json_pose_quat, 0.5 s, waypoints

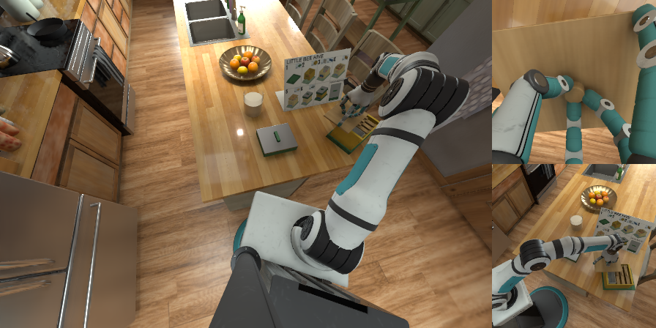R 714 -125 212, 1 1 -100, -6 -100 -1, 17, tips 0 -15 146, 89 -29 145, 10 14 146, -10 14 146, -89 -29 145. Base. Camera 2 203 860, 40 12 -91, 29 -96 0
{"arm": {"position": [0.714, -0.125, 0.212], "rotation": [0.004, -1.000, 0.028, -0.003], "gripper": 0.017, "thumb": [0.000, -0.015, 0.146], "index": [0.089, -0.029, 0.145], "middle": [0.010, 0.014, 0.146], "ring": [-0.010, 0.014, 0.146], "little": [-0.089, -0.029, 0.145]}, "base": [0.000, 0.000, 0.000]}

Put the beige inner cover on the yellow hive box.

{"arm": {"position": [0.741, -0.227, 0.184], "rotation": [0.000, -0.999, 0.032, -0.004], "gripper": 0.003, "thumb": [0.000, 0.013, 0.126], "middle": [-0.005, -0.007, 0.129], "ring": [0.004, -0.006, 0.129]}}
